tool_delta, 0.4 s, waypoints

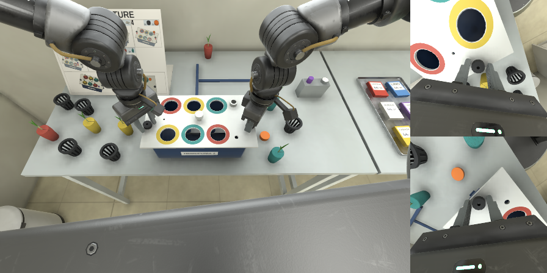R 148 488 321, 0 100 0, -55 0 -84, 35. L -185 487 318, 0 100 -1, -71 -1 -70, 35. Base. Camera 1444, 0 87 49, 100 0 0

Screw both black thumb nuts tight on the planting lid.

R500500500500500393500 L499501500500500395500 B500500500
